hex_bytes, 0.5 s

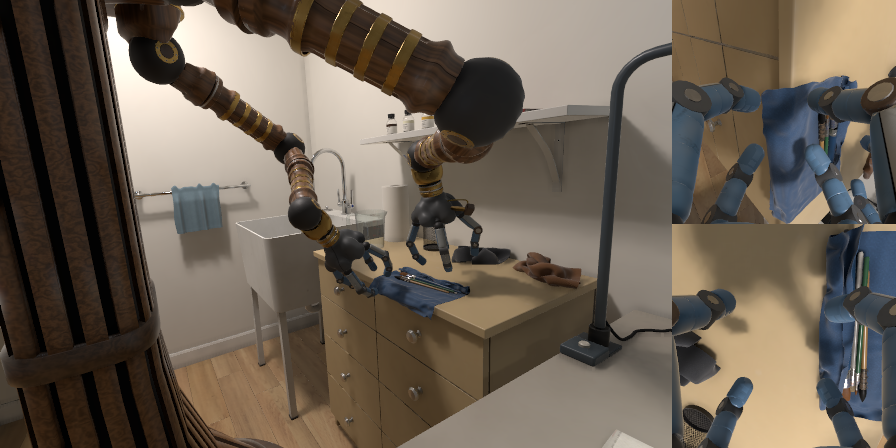R 285 273 900, 23 97 11, -94 19 27, 116, tips 0 -71 179, 62 0 179, 0 65 179, -62 0 179. L 80 328 908, 58 74 33, 11 -47 87, 67, tips 0 43 179, 43 0 179, 0 -43 179, -44 0 179. Base. Camera 494, -1 18 98, 100 7 0

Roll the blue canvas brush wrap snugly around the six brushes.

8DE80680284A80B80AA2880090180171C80080180070D8018E48008018617A07B5800800800A9480080080080080080080080080080D8017FF800800800
